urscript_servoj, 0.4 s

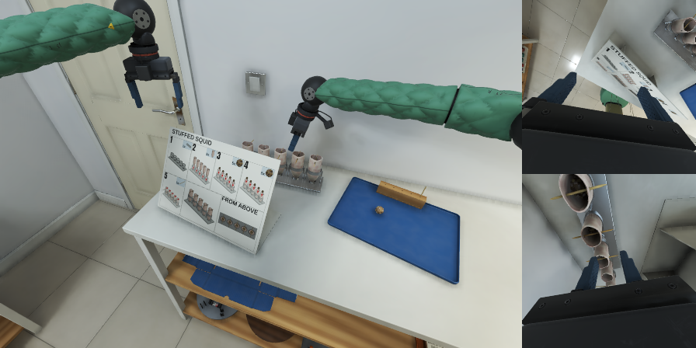R joints 94 38 -98 91 98 -70 -19, 877 -117 187, 8 24 -97, -95 32 0, 39. L joints 105 51 -92 97 -80 98 -133, 806 300 373, 0 0 -100, 0 -100 0, 110. Torso joints 730. Base. Camera 152 2 640, 77 0 -63, 0 -100 0
servoj([1.6443, 0.6572, -1.7169, 1.5938, 1.7027, -1.2231, -0.3355]) # right
rq_move(164) # right
servoj([1.8352, 0.8834, -1.6137, 1.7012, -1.3899, 1.7033, -2.3151]) # left
rq_move(0) # left
set_torso([0.730])
set_base([0.000, 0.000, 0.0000])

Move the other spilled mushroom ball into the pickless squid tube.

servoj([1.5873, 0.8901, -1.6775, 1.7499, 1.7437, -1.0850, -0.4534]) # right
servoj([1.8398, 0.8812, -1.6116, 1.6965, -1.3865, 1.7090, -2.3172]) # left
set_torso([0.725])
set_base([0.000, 0.000, -0.0001])
